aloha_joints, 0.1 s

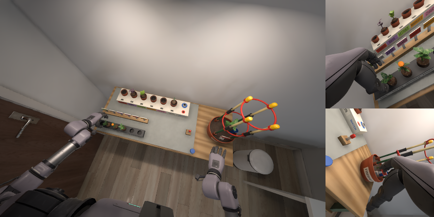R joints -43 22 133 150 47 -160, 281 -314 171, 24 -51 -83, 97 11 21, 96, tips 15 -12 123, 26 105 124, 5 106 125, -16 106 122, -40 102 103. L joints -35 53 105 29 -29 25, 337 496 139, 0 0 -100, -100 0 0, 57, tips 15 -11 124, 24 -83 125, 5 -83 125, -14 -83 122, -36 -83 109. Torso joints 674. Base. Camera 217 14 924, 39 9 -92, 23 -97 0
[-0.618, 0.919, 1.837, 0.511, -0.510, 0.440, 0.60, 0.015, -0.011, 0.124, 0.024, -0.083, 0.125, 0.005, -0.083, 0.125, -0.014, -0.083, 0.122, -0.036, -0.083, 0.109, -0.747, 0.381, 2.321, 2.619, 0.823, -2.794, 1.00, 0.015, -0.012, 0.123, 0.026, 0.105, 0.124, 0.005, 0.106, 0.125, -0.016, 0.106, 0.122, -0.040, 0.102, 0.103, 0.674, 0.000, 0.000, 0.000]

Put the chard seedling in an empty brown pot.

[-0.608, 0.904, 1.830, 0.517, -0.516, 0.419, 0.59, 0.015, -0.010, 0.125, 0.024, -0.084, 0.125, 0.005, -0.083, 0.125, -0.014, -0.083, 0.122, -0.036, -0.083, 0.109, -0.747, 0.382, 2.322, 2.619, 0.823, -2.792, 1.00, 0.015, -0.012, 0.123, 0.026, 0.105, 0.124, 0.005, 0.106, 0.125, -0.016, 0.106, 0.122, -0.040, 0.102, 0.103, 0.674, 0.000, 0.000, 0.000]
